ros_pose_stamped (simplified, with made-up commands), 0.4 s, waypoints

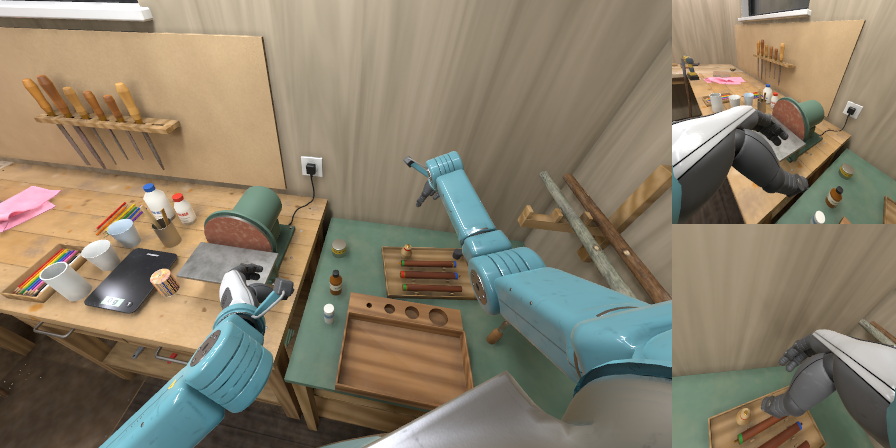R 583 -530 306, 29 9 -95, 30 -95 0, 55, tips 15 12 125, 21 82 125, 4 81 125. L 405 -27 390, 44 -60 -67, -80 -60 0, 63, tips 15 -8 125, 21 -86 126, 4 -86 125. Base. Head -22 44. Camera 91 -31 818, 67 -27 -69, -38 -93 0
right_pose: {position: {x: 0.5830, y: -0.5298, z: 0.3057}, orientation: {x: -0.976, y: -0.150, z: -0.154, w: 0.023}}
right_gripper: {position: 0.0546}
right_thumb: {thumb_x: 0.0151, thumb_y: 0.0120, thumb_z: 0.1246}
right_index: {index_x: 0.0211, index_y: 0.0819, index_z: 0.1254}
right_middle: {middle_x: 0.0041, middle_y: 0.0814, middle_z: 0.1254}
left_pose: {position: {x: 0.4047, y: -0.0268, z: 0.3902}, orientation: {x: 0.816, y: -0.411, z: 0.364, w: 0.183}}
left_gripper: {position: 0.0628}
left_thumb: {thumb_x: 0.0147, thumb_y: -0.0080, thumb_z: 0.1248}
left_index: {index_x: 0.0211, index_y: -0.0856, index_z: 0.1259}
left_middle: {middle_x: 0.0042, middle_y: -0.0859, middle_z: 0.1254}
base: {forward: 0.0000, left: 0.0000, turn_left: 0.000}
head: {pan: -0.386, tilt: 0.768}

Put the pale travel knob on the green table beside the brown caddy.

right_pose: {position: {x: 0.5831, y: -0.5297, z: 0.2054}, orientation: {x: -0.976, y: -0.150, z: -0.154, w: 0.023}}
right_thumb: {thumb_x: 0.0154, thumb_y: 0.0122, thumb_z: 0.1246}
right_index: {index_x: 0.0211, index_y: 0.0823, index_z: 0.1255}
right_middle: {middle_x: 0.0041, middle_y: 0.0816, middle_z: 0.1254}
left_pose: {position: {x: 0.4047, y: -0.0267, z: 0.2899}, orientation: {x: 0.816, y: -0.411, z: 0.364, w: 0.183}}
left_gripper: {position: 0.0632}
left_thumb: {thumb_x: 0.0148, thumb_y: -0.0076, thumb_z: 0.1248}
left_index: {index_x: 0.0211, index_y: -0.0859, index_z: 0.1259}
left_middle: {middle_x: 0.0042, middle_y: -0.0863, middle_z: 0.1258}
base: {forward: 0.0000, left: 0.0002, turn_left: 0.000}
